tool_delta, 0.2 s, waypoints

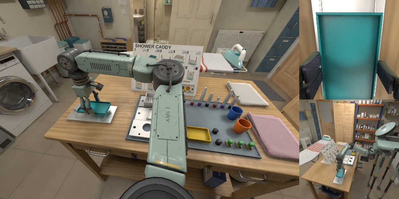R -289 429 421, 0 100 0, 11 0 99, 79. Base. Head 8 42. Camera 492, 0 68 74, 100 0 0

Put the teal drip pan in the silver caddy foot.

R518499509500500499490 B500500500 E500500
